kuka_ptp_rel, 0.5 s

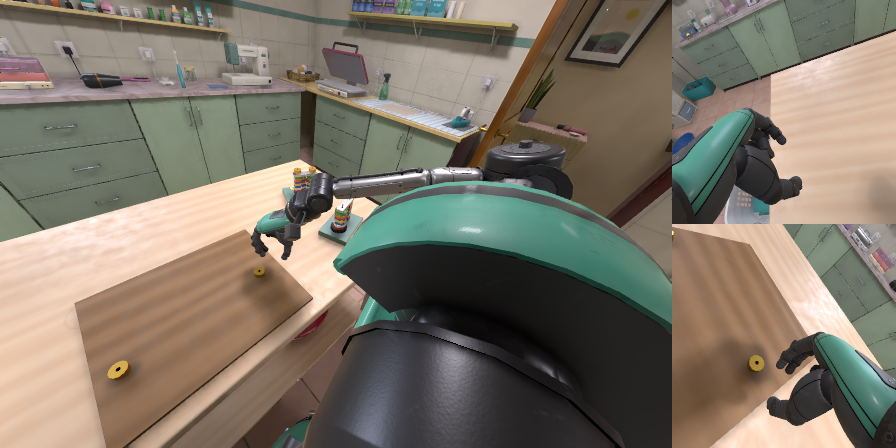R joints 84 107 -96 131 72 -37 14, 383 -363 866, -1 0 -100, 96 27 -1, 39, tips 15 20 124, 24 73 125, 6 74 125, -10 40 66, -21 39 59. L joints 83 76 -67 106 81 -60 35, 550 302 1001, 0 -26 -97, -100 0 0, 31, tips 15 -15 124, 15 -79 125, 6 -44 74, -10 -40 66, -21 -39 60. Torso joints 233. Base. Head -61 36. Camera 103 -77 1295, 31 -71 -63, -87 -49 12

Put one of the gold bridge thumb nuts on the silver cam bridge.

R: PTP_REL {A1 -0.62, A2 -3.96, A3 -1.10, A4 0.90, A5 -6.42, A6 0.20, A7 6.70}
R: GRIP(37.8)
R: SET_index({index_x 0.0, index_y 0.9, index_z 0.0})
L: PTP_REL {A1 0.01, A2 -0.04, A3 0.00, A4 -0.05, A5 0.00, A6 -0.02, A7 -0.02}
L: GRIP(31.2)
